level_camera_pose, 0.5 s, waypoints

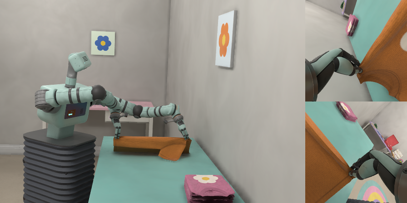R -195 527 2064, -2 100 -2, 22 -2 -98, 0, tips 13 27 105, 18 41 105, 3 40 106. L 230 528 2118, 40 91 7, -23 3 97, 0, tips 13 -33 105, 18 -45 105, 3 -39 106. Base. Camera 656, 1 14 99, 100 -4 0
R451632766498600498522498402000t500500500i500500500m500500500 L558632779540591507477503597000t500500500i500500500m500500500 B500500500

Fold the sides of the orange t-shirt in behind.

R451628766498600498523498403000t505539478i496475484m502486491 L557628782540591507476503597000t506462477i498523486m501515490
